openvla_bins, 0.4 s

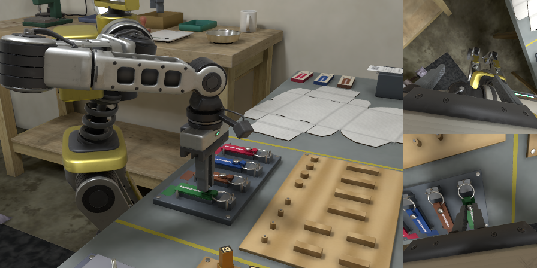R 8 93 838, 0 92 39, -45 35 -82, 14. L -138 -395 1340, 0 92 39, 26 37 -89, 110. Base. Camera 457, 0 -92 -39

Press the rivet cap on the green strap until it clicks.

128 134 131 128 128 128 20 128 128 128 128 128 128 255 128 128 128
